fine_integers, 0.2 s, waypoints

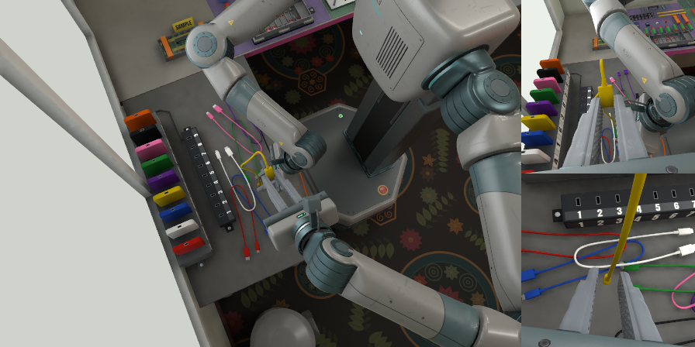R 474 101 92, 42 -12 -90, -28 -96 0, 26. L 486 183 401, 2 -81 -58, -100 -2 0, 16. Base. Camera 609 388 1226, -12 -27 -96, -91 42 0
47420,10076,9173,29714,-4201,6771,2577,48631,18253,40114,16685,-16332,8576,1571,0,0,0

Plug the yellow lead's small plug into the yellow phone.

47649,10008,9103,29734,-4183,6798,2577,48676,18291,40103,16847,-16322,8627,0,-37,56,1
